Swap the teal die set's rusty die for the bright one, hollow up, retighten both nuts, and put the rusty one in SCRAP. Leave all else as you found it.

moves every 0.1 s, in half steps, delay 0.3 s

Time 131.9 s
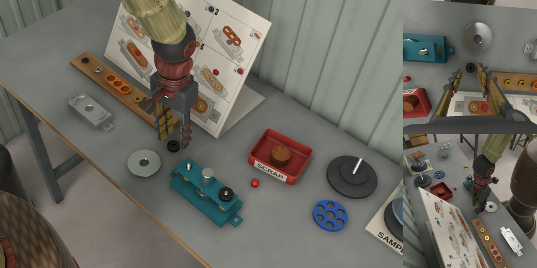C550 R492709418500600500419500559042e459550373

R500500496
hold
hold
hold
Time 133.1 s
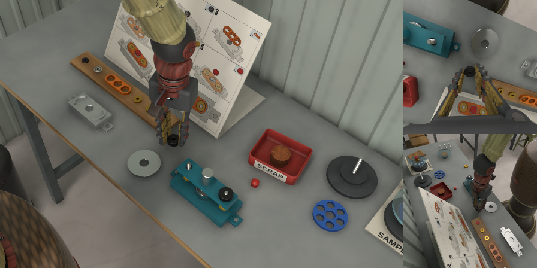C550 R492702416500600500400500507028e458546370

R514452464500396500500
R515460454500396500500
R515468450500394500500
R518478448500394500500
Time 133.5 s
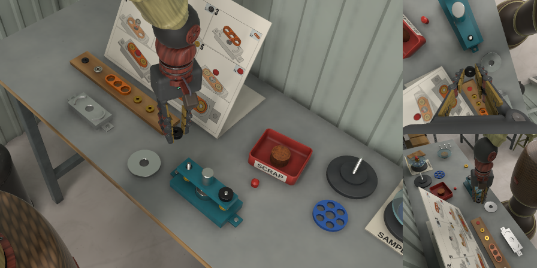C550 R495692411500600500418500442027e455538362

R519486445499396498500
R520494447499398498500
R516504452499404498500
R510516469500424500500
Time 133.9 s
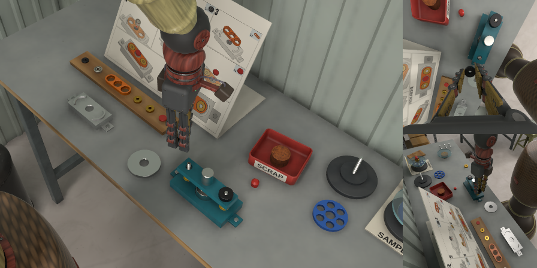C550 R499687399500600500493500400027e455534355

R504522486500446500500
R500514496499472498500
R499502498
hold
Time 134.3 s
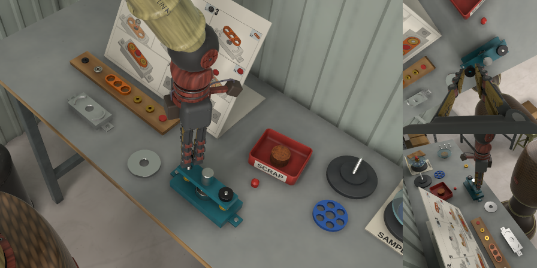C550 R501691393499600500540500408027e457535353

hold
hold
hold
R499498498
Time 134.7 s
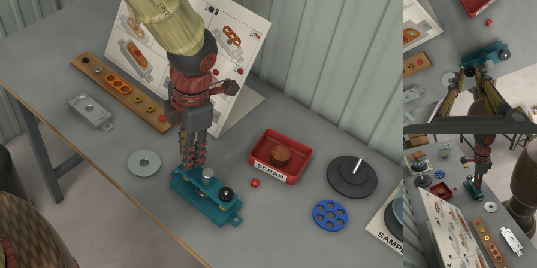C550 R501692393500600500544500410027e457535353

R499500498
R501502497
R501504497
R501506497
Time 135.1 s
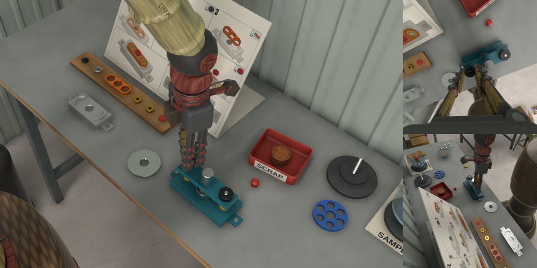C550 R501692394500600500543500410027e458536354

R498506497
R499506498
R499510498
R500510500
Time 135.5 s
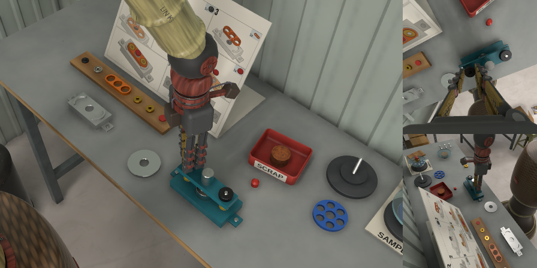C550 R501694393500600499543499410027e458537354

R500502500503500501500
R499496498500500500500
hold
hold
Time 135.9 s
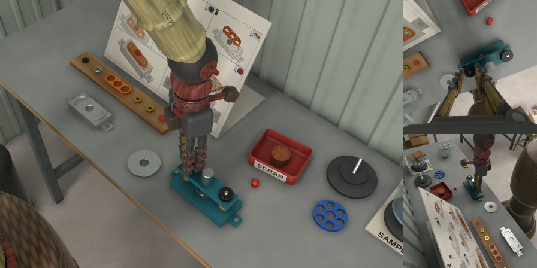C550 R501695393500600500543500410027e459538355

hold
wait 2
R500496500503512501500
R500498500503532501500
R500498500502566499500
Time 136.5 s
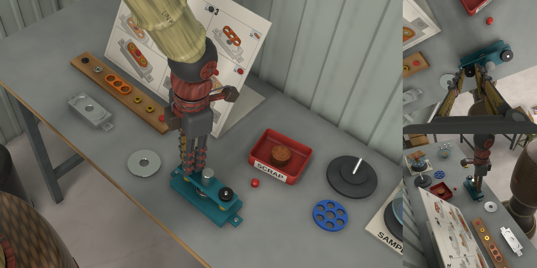C550 R501695393500600499543499409027e459538355

R500498500502596499500
R500498500503610501500
R500498500501614502500
R500498500500614500500
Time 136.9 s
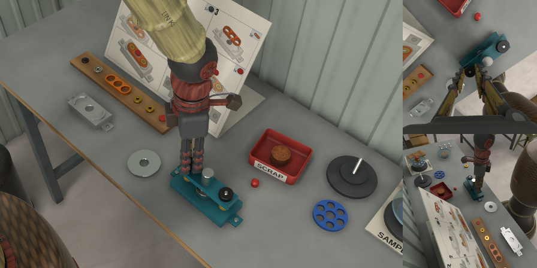C550 R501695393500600500499500400027e459538355

R500498500502614499500
R500498500502614499500
R500498500501614502500
R498498501501614502500
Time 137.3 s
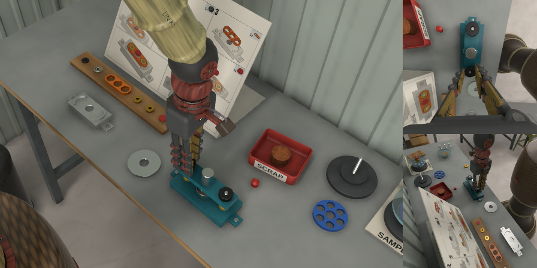C550 R501695393500600500425500434027e460538355

R498498501502614499500
R498498501502614499500
R498498501500614500500
R498498501500614500500
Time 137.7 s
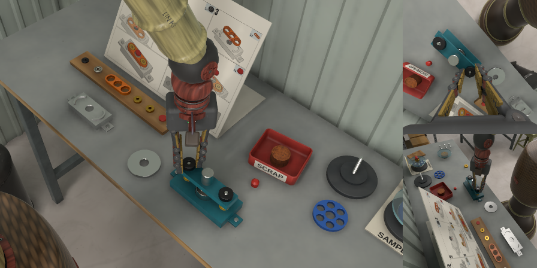C550 R501695393500600500401500513027e460538355

R500498500502614499500
R500498500502614499500
R498498501502614499500
R498498501502614499500
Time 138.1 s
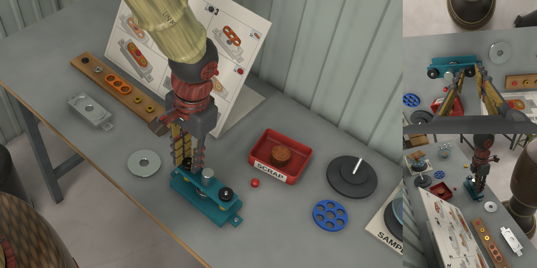C550 R501696393500600499445500583027e460538355

R498498501501614502500
R500498500501614502500
R500498500502614499500
R498498501500614500500
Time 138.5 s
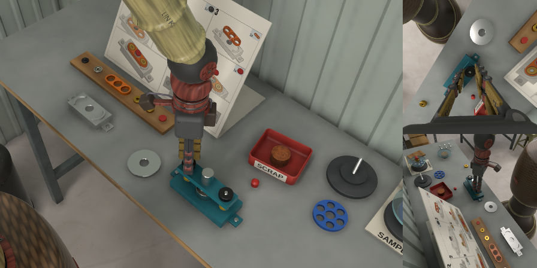C550 R501696393499600500536501593027e460538355

R499498503500614500500
R500498500500614500500
R500498500502614499500
R500498500502614499500
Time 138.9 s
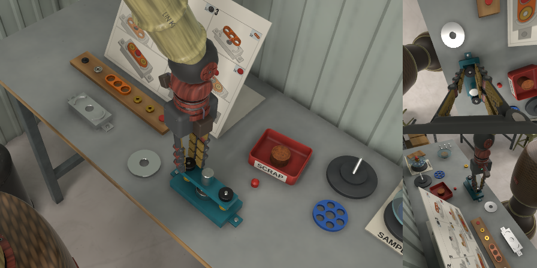C550 R501696393500600500590501544027e460538355

R500498500500608500510
R500498500500578500507
R500498500502544499500
R500498500502520499500
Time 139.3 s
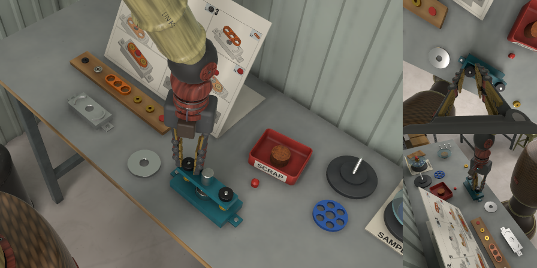C550 R501696393500600499593500464027e460538355

hold
hold
hold
hold
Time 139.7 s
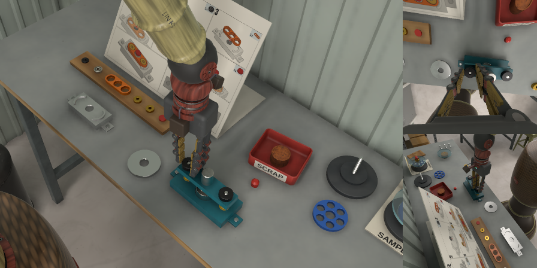C550 R501696394500600500584500445034e460538355

hold
hold
R499496498500450500500
R499496498500400500500
R499498498500382500500
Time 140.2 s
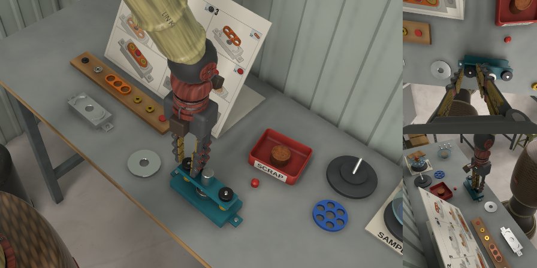C550 R501696393500600500584500445035e460538355

R499498498500382500500
R499496498500382500500
R500496496502380499500
R500496496502380499500
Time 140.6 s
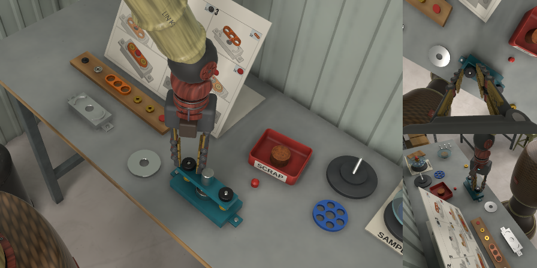C550 R501696394500600500599500512034e460538355

R500498496500382500500
R499498498500382500500
R499498498500380500500
R499496498500380500500
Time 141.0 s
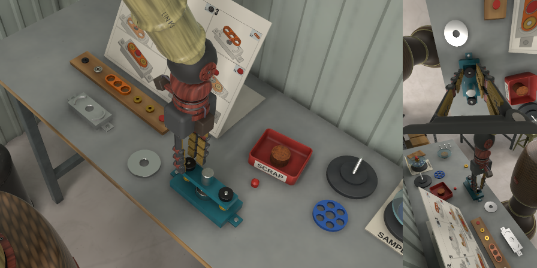C550 R501696393500600500552500585035e460538355

R501496497500382500500
R501496497502382499500
R498498497502380499500
R498498497500380500500
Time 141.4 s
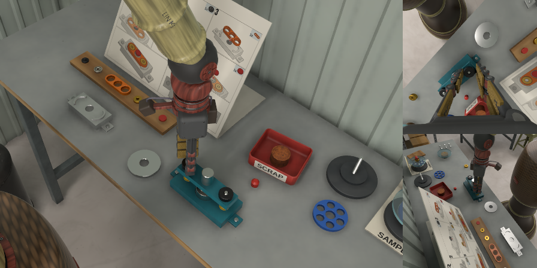C550 R501696394500600500466500594034e460538355

R499496498499382498500
R501496497501382497500
R498498497500380500500
R499498498500380500500
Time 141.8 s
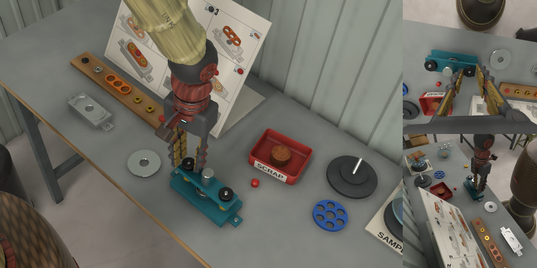C550 R501696394500600500402500521034e460538355

R500496500500382500488
R501496497500382500500
R500498496502390499500
R498498497502438499500
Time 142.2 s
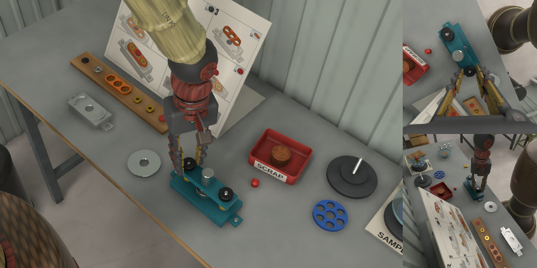C550 R501696394500600500416500445034e460538355

R498496497500496500500
R500496500500552500500
R500496500500594500500
R500496500500614500500
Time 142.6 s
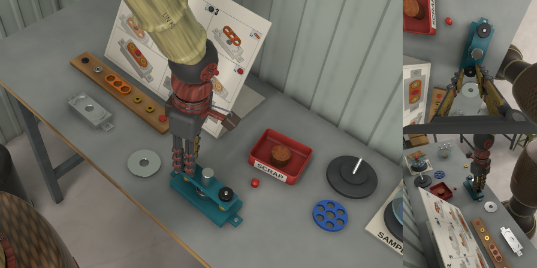C550 R501696393500600500462500408029e460538355

R500496500500618500493
R500496500500618500504
R500496500501616502500
R499496498503616501500
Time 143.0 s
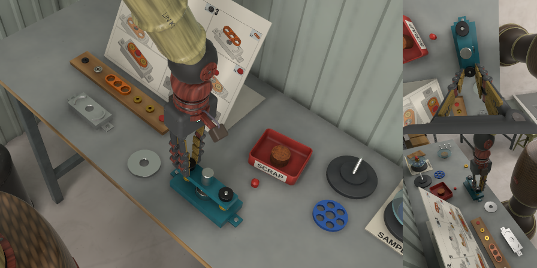C550 R501696393500600500412500453028e460538355

R499496498502618499500
R497496499500618500500
R498496501501618502500
R498496501501618502500
